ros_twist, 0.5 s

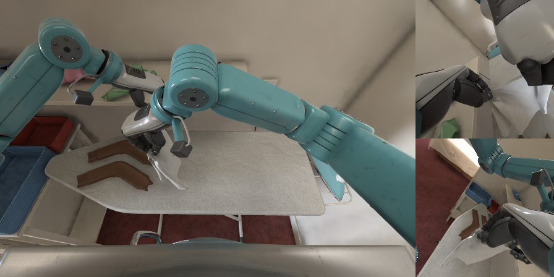R 311 125 1222, 0 0 -100, 20 98 0, 0, tips 17 43 122, 16 57 125, 5 40 122. L 428 137 1223, 0 0 -100, -39 92 0, 0, tips 19 -45 122, 21 -58 124, 4 -46 124. Base. Head 0 54. Camera 91 0 1577, 58 0 -81, 0 -100 0

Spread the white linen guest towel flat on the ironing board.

right_twist: {linear: {x: 0.000, y: 0.000, z: -0.076}, angular: {x: 0.00, y: 0.00, z: 0.00}}
right_gripper: {position: 0.000}
right_thumb: {thumb_x: 0.000, thumb_y: 0.000, thumb_z: 0.000}
right_index: {index_x: 0.000, index_y: 0.000, index_z: 0.000}
right_middle: {middle_x: 0.000, middle_y: 0.000, middle_z: 0.000}
left_twist: {linear: {x: 0.001, y: 0.000, z: -0.077}, angular: {x: 0.00, y: 0.00, z: 0.00}}
left_gripper: {position: 0.000}
left_thumb: {thumb_x: 0.000, thumb_y: 0.000, thumb_z: 0.000}
left_index: {index_x: 0.000, index_y: 0.000, index_z: 0.000}
left_middle: {middle_x: 0.000, middle_y: 0.000, middle_z: 0.000}
cmd_vel: {linear: {x: 0.000, y: 0.000}, angular: {z: 0.000}}
head: {pan: 0.00, tilt: 0.00}
